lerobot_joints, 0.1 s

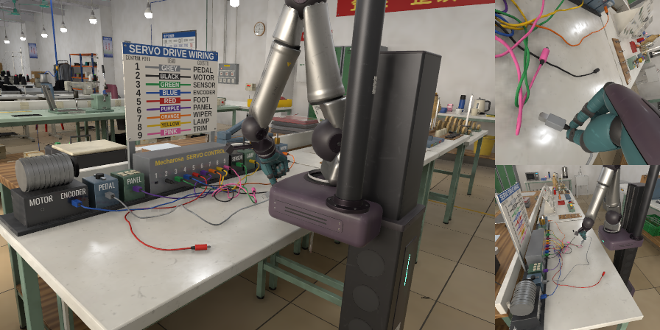R joints -39 17 -21 144 129 -46 -62, 271 -53 66, -30 -16 -94, 47 -88 0, 0, tips 15 38 125, 16 53 126, 6 44 66, -10 42 58, -22 40 53. Torso joints 641. Base. Camera -340 811 403, 63 -74 -25, -75 -66 4
{"j1.pos": -38.9, "j2.pos": 16.6, "j3.pos": -20.6, "j4.pos": 143.6, "j5.pos": 128.9, "j6.pos": -45.7, "j7.pos": -61.6, "grip.pos": 0, "thumb_x.pos": 15.2, "thumb_y.pos": 37.9, "thumb_z.pos": 125.3, "index_x.pos": 16.4, "index_y.pos": 52.6, "index_z.pos": 125.9, "middle_x.pos": 6.3, "middle_y.pos": 43.8, "middle_z.pos": 65.9, "ring_x.pos": -9.9, "ring_y.pos": 42.1, "ring_z.pos": 58.2, "little_x.pos": -21.6, "little_y.pos": 40.5, "little_z.pos": 52.7, "t1.pos": 640.7, "forward.pos": 0.0, "left.pos": 0.0, "turn_left.pos": 0.0}

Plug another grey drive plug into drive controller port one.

{"j1.pos": -36.0, "j2.pos": 15.9, "j3.pos": -21.1, "j4.pos": 142.7, "j5.pos": 132.0, "j6.pos": -45.0, "j7.pos": -65.9, "grip.pos": 0, "thumb_x.pos": 16.2, "thumb_y.pos": 48.8, "thumb_z.pos": 122.3, "index_x.pos": 18.1, "index_y.pos": 42.0, "index_z.pos": 122.7, "middle_x.pos": 6.2, "middle_y.pos": 43.8, "middle_z.pos": 66.0, "ring_x.pos": -10.0, "ring_y.pos": 42.1, "ring_z.pos": 58.1, "little_x.pos": -21.3, "little_y.pos": 40.4, "little_z.pos": 52.7, "t1.pos": 640.7, "forward.pos": 0.0, "left.pos": 0.0, "turn_left.pos": 0.0}
